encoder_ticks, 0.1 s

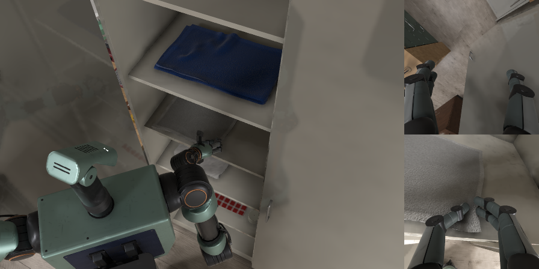R joints -22 6 133 -38 -76 122, 410 -398 339, 53 -64 -56, -61 -75 28, 9, tips 0 -13 145, 12 12 147, -12 15 147. L joints 15 128 136 -51 75 -54, 314 328 594, 0 0 -100, 0 -100 0, 126, tips 0 75 145, 12 -74 147, -12 -74 147. Torso joints 940. Camera -436 -177 1691, 55 -11 -83, -29 -96 -6
1803,2113,3561,1612,1186,3437,9,0,-13,145,12,12,147,-12,15,147,2217,3510,3598,1463,2903,1431,126,0,75,145,12,-74,147,-12,-74,147,940

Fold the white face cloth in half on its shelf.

1805,2107,3556,1609,1191,3412,0,0,-8,145,12,6,147,-12,9,147,2216,3515,3598,1466,2899,1429,126,0,75,145,12,-74,147,-12,-74,147,940
